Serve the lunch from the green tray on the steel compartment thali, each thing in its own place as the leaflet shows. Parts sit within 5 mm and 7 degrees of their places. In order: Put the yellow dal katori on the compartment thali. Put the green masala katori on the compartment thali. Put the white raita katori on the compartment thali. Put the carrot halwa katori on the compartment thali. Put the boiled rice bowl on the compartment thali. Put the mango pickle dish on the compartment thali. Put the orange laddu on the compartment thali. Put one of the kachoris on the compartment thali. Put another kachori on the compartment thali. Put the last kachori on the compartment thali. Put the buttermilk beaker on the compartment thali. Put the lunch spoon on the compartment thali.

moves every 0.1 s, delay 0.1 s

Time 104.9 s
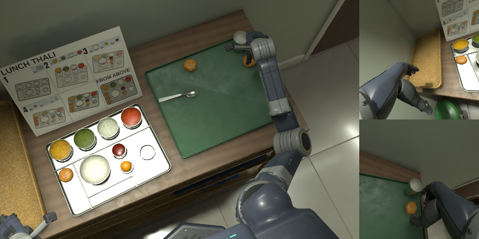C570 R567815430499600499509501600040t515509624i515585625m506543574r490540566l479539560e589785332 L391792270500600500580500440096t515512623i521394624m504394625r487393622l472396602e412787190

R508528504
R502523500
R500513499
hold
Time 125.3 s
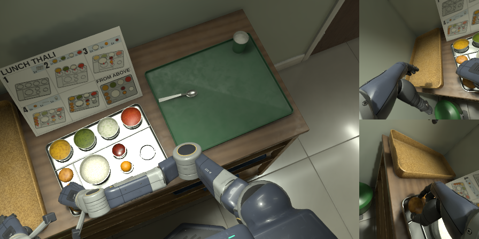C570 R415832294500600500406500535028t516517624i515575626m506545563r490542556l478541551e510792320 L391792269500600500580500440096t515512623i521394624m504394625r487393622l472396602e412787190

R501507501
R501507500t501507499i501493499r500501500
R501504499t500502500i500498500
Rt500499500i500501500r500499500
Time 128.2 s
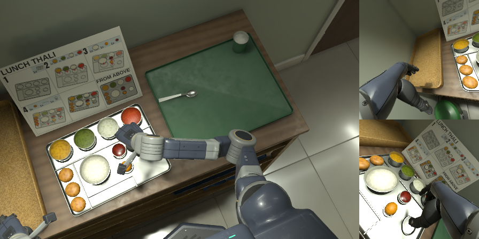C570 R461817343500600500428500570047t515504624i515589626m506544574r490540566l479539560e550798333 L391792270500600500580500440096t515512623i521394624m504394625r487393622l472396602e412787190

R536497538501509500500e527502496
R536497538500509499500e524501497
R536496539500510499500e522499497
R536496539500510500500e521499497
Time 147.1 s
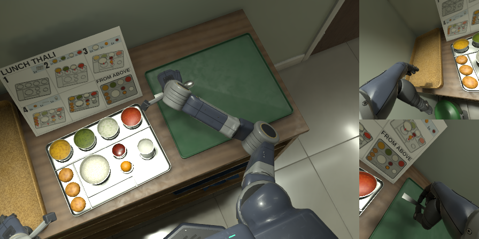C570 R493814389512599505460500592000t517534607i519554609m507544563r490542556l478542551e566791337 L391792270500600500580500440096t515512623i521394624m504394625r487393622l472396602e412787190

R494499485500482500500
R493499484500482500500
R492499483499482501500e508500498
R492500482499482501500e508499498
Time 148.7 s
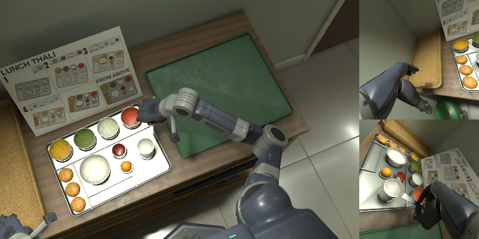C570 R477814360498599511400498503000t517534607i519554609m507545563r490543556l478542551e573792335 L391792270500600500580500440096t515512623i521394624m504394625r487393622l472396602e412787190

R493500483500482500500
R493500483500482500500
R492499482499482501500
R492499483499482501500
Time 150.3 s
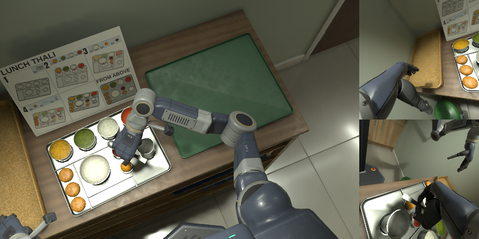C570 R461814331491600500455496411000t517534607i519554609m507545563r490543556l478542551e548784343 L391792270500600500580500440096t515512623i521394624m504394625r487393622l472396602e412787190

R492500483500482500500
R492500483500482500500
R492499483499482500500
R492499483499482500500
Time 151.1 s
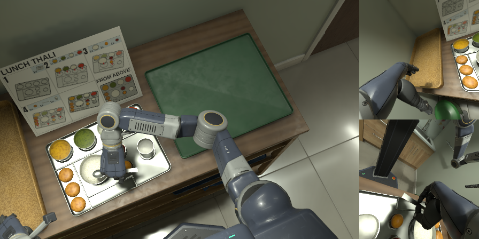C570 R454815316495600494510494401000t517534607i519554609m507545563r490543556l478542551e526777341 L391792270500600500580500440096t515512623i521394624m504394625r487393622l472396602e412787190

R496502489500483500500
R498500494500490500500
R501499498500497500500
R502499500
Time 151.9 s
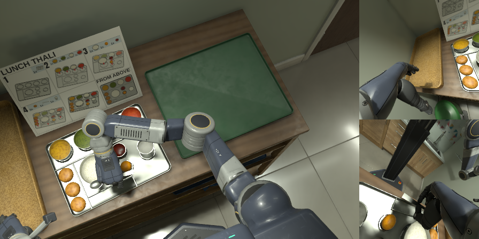C570 R452815312497600492532493405000t517534607i519554609m507545563r490543556l478542551e517773338 L391792270500600500580500440096t515512623i521394624m504394625r487393622l472396602e412787190

R496507490500489500500
R495512487500493500500
R496519489
R498523492
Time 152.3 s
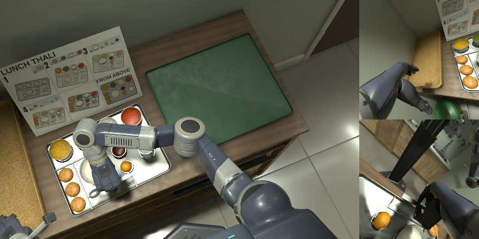C570 R449820308498600491545493411000t517534607i519554609m507545563r490543556l478542551e510773334 L391792269500600500580500440096t515512623i521394624m504394625r487393622l472396602e412787190

R500523495
R501520498
R501511500
hold
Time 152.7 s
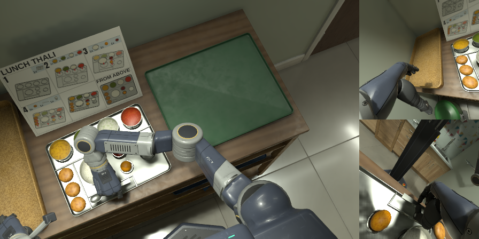C570 R448829306498600491545493411000t517534607i519554609m507545563r490543556l478542551e509777331 L391792270500600500580500440096t515512623i521394624m504394625r487393622l472396602e412787190

hold
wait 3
R502500500
Re500497501
R502499500
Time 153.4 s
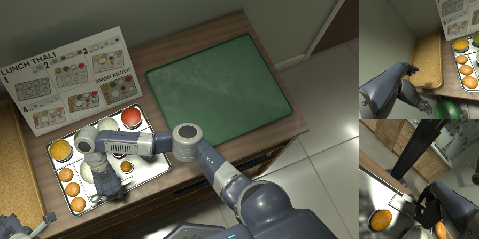C570 R448830306498600491545493411000t517534607i519554609m507545563r490543556l478542551e509777331 L391792269500600500580500440096t515512623i521394624m504394625r487393622l472396602e412787190

hold
hold
R502504499500501500500
R502510499500502500500
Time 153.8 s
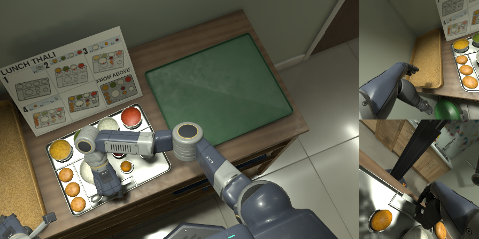C570 R448830306498600491545493411000t517534607i519554609m507545563r490543556l478542551e509776331 L391792269500600500580500440096t515512623i521394624m504394625r487393622l472396602e412787190

R502512500500502501500
R501511500500502501500
R501510499
R502509499500501500500
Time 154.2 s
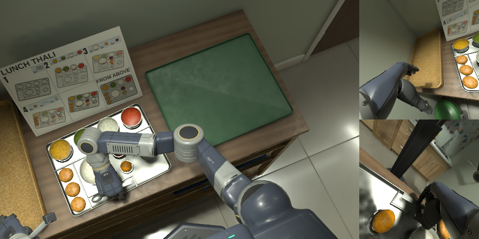C570 R448835306497600491542493410000t517534607i519554609m507545563r490543556l478542551e510779331 L391792269500600500580500440096t515512623i521394624m504394625r487393622l472396602e412787190

R502508500
R501507500
R501504499
hold
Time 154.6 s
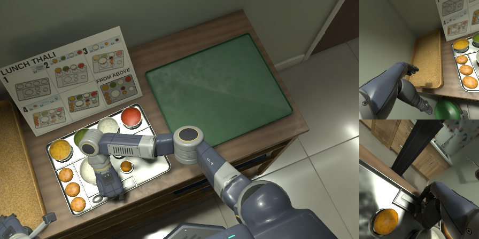C570 R448839306497600491541493409000t517534607i519554609m507545563r490543556l478542551e510780330 L391792269500600500580500440096t515512623i521394624m504394625r487393622l472396602e412787190

hold
Rt500505497i501495497
Rt500502499i500498499
Rt500499500i500501500
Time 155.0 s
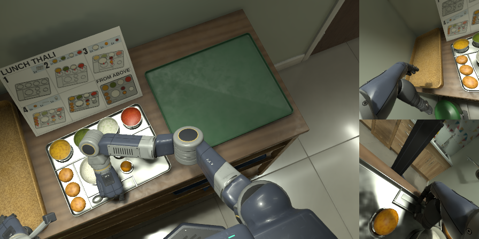C570 R448839306497600491541493409000t517534607i519554609m507545563r490543556l478542551e510781330 L391792269500600500580500440096t515512623i521394624m504394625r487393622l472396602e412787190

Rt500497500i500502500
Rt500496500i499504500
Rt500496500i499508500m500499504r500498502l500499501
Rt501500500i499506499m500499507r500498506l501498505
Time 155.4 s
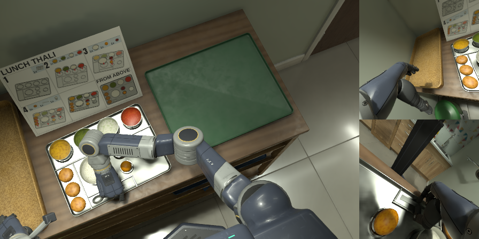C570 R448839306497600491541493409005t517531607i518557609m507545563r490543556l478542551e510781330 L391792269500600500580500440096t515512623i521394624m504394625r487393622l472396602e412787190

Rm500498507r500500505l501497505
R502498500t500502500m500500506r500500503l500499504
R502488499m500500505r500500502l500500503
R502477500t499496500i499505500m500500502r500500502l500500503
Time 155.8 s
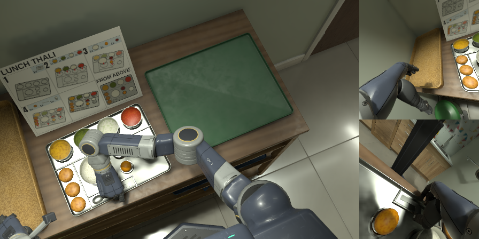C570 R449838306497600491541493409006t518532607i518562608m507543571r490541561l478540556e510780330 L391792270500600500580500440096t515512623i521394624m504394625r487393622l472396602e412787190

R503467501t499488500i499512500m500501502r500500503l501500502e501486509
R505460503t498482505i497519506
R511460508t498483512i498523517r500500502l501500501
R518463513t499478516i499526516e513489515
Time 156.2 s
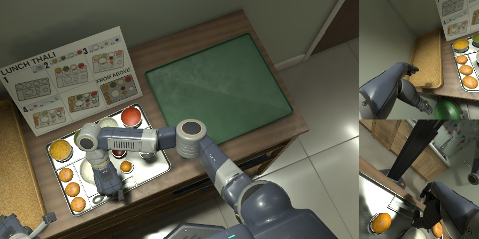C570 R450823307497600492541494409028t516518610i516578612m507544574r490541564l479540558e512776333 L391792269500600500580500440096t515512623i521394624m504394625r487393622l472396602e412787190

R524467518t500474512i500520509r500499501l500499501e519481521
R526472520t503478504r500499501e522473523
R523479517t500488500i500507499e520474519
R517485512e514481512
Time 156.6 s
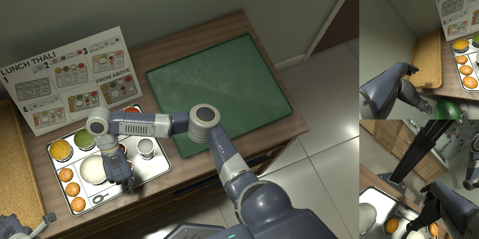C570 R460809315497600492541494409068t517490624i515602625m507544574r490540566l478539560e520768342 L391792270500600500580500440096t515512623i521394624m504394625r487393622l472396602e412787190

R510492506t498499500e506489506
R504497501e501498501
Re497501499
hold
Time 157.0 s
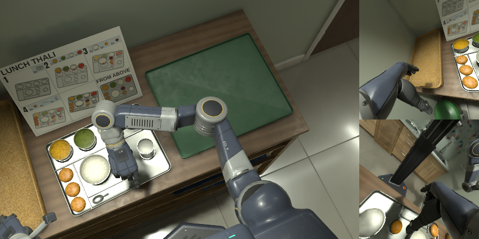C570 R463806317497600491541493409071t515488623i515604624m507544574r490540566l478539560e525762346 L391792269500600500580500440096t515512623i521394624m504394625r487393622l472396602e412787190

hold
hold
hold
hold
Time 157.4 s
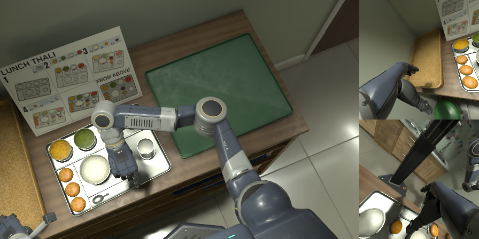C570 R463806317497600491541493409071t515488623i515604624m507544574r490540566l478539560e525762346 L391792270500600500580500440096t515512623i521394624m504394625r487393622l472396602e412787190

hold
hold
hold
hold
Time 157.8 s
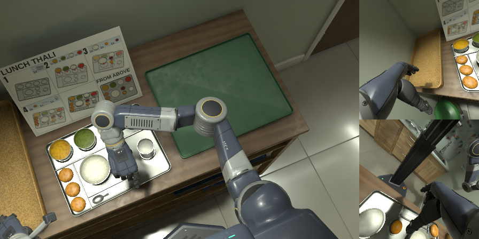C570 R463806317497600491541493409071t515488623i515604624m507544574r490540566l478539560e525762346 L391792270500600500580500440096t515512623i521394624m504394625r487393622l472396602e412787190

done
